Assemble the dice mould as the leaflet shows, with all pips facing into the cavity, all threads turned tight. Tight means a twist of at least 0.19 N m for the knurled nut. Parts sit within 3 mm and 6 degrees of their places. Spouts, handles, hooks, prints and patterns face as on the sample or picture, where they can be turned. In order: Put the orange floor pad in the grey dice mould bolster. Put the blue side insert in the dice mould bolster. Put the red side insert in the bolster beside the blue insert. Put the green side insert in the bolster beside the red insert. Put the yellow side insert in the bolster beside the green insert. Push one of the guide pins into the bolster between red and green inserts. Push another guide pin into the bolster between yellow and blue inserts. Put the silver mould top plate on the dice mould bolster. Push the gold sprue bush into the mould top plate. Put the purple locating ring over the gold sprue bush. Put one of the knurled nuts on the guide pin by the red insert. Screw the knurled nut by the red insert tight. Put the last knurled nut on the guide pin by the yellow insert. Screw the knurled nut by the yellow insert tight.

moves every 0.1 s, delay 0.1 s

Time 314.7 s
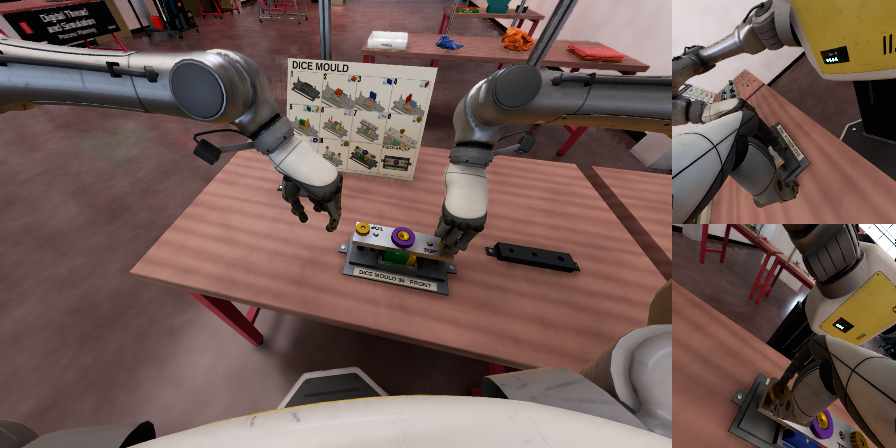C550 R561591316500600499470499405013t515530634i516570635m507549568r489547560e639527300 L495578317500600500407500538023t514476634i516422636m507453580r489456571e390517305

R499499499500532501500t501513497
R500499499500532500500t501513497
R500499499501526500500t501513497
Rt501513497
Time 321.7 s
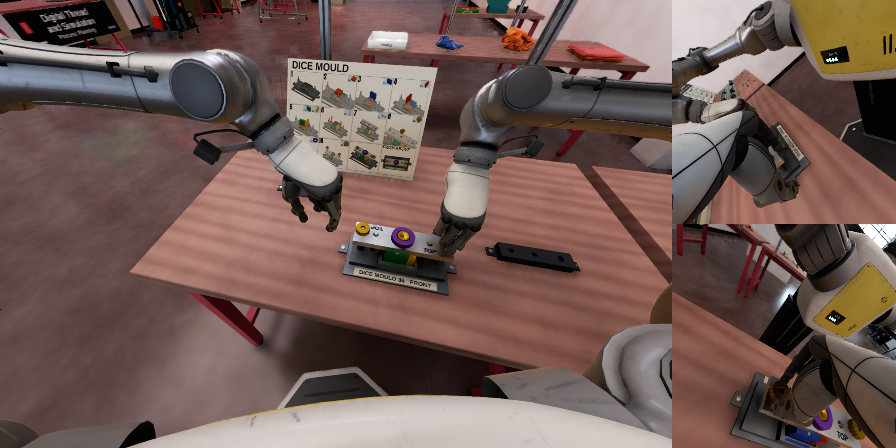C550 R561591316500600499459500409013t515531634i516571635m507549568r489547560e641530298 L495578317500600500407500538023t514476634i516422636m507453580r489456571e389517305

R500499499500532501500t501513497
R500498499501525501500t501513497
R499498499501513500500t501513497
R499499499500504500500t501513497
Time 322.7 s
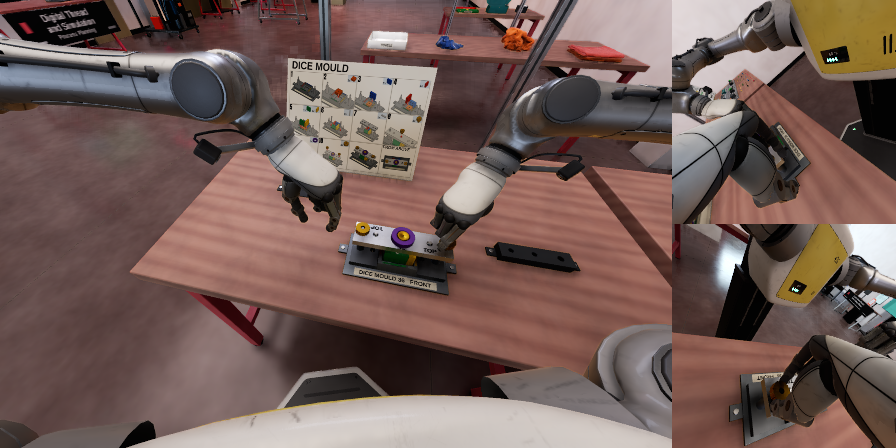C550 R561591316500600499422499437015t515529635i516572636m507549567r489547560e647526285 L495578317500600500407500538023t514476634i516422636m507453580r489456571e389517305

Rt500499500i500501500
Rt500499500
Rt499496500i500504500
hold
Rm500499503r500499503
Rm500499506r500499505
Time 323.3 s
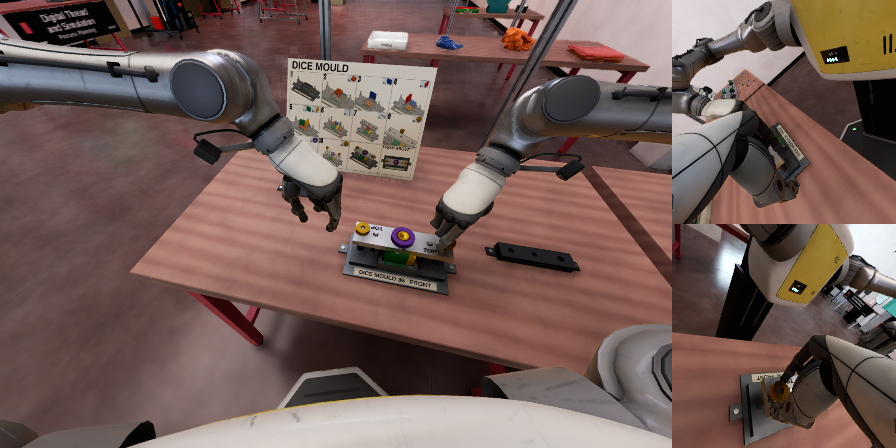C550 R561591316500600499422499437020t514525634i516576636m507549567r489547560e647526285 L495578317500600500407500538023t514476634i516422636m507453580r489456571e389517305

Rm500500506r500499506
Rm500500507r500499506
Rm500500506r500499505
Rm500499504r500498504
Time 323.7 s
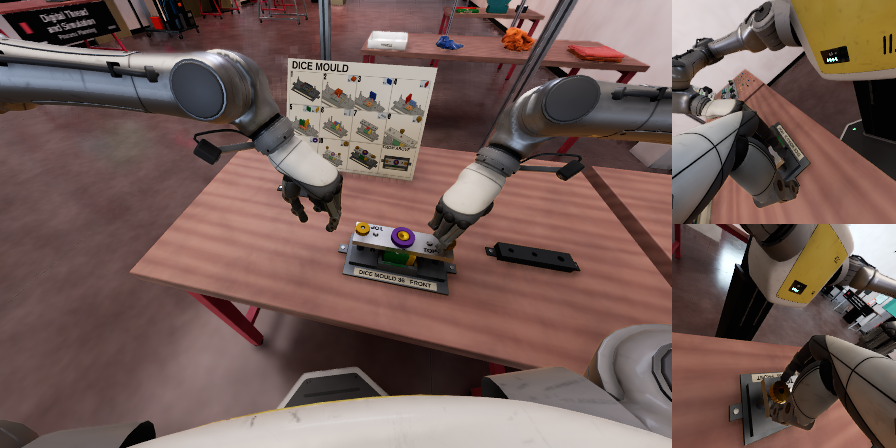C550 R561591316500600499422499437021t514525634i516577636m507548575r489545567e647526285 L495578317500600500407500538023t514476634i516422636m507453580r489456571e389517305

Rm500500502
Rm500500502
R499499499500493500500r500500501
R499499499500481499500
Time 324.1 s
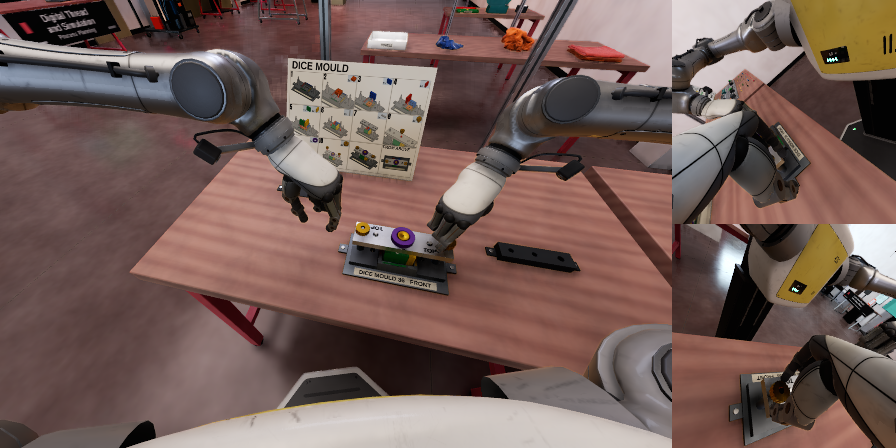C550 R561591316500600499423499436021t514525634i516577636m507547579r489543571e647527286 L495578317500600500407500538023t514476634i516422636m507453580r489456571e389517305

R499499499500472499500
R499499499500468500500
R499499499500467500500
R499499499500468500500
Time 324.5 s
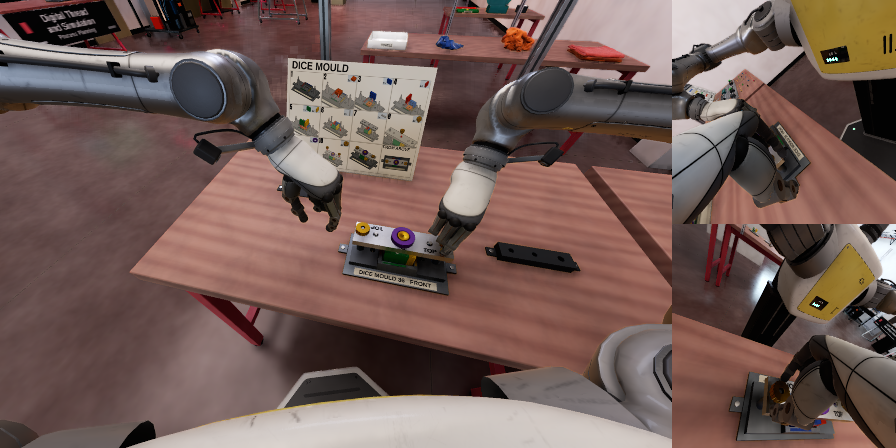C550 R561591316500600499449499414021t514525634i516577636m507547580r489544571e643530294 L495578317500600500407500538023t514476634i516422636m507453580r489456571e390517305

R499500499500468499500
R499500499500468499500
R498499499500468499500
R498499498500475499500
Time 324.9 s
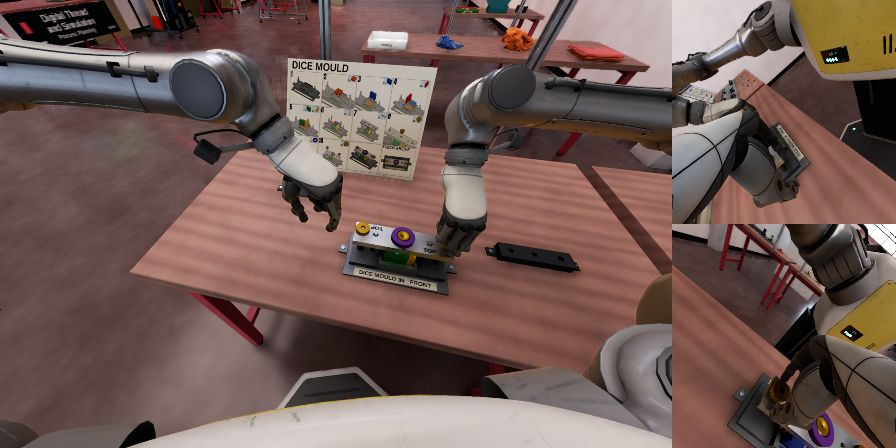C550 R561591316500600500493500400021t514525634i516577636m507547580r489544571e636534306 L495578317500600500407500538023t514476634i516422636m507453580r489456571e390517305

R499499498500487500500
hold
hold
hold
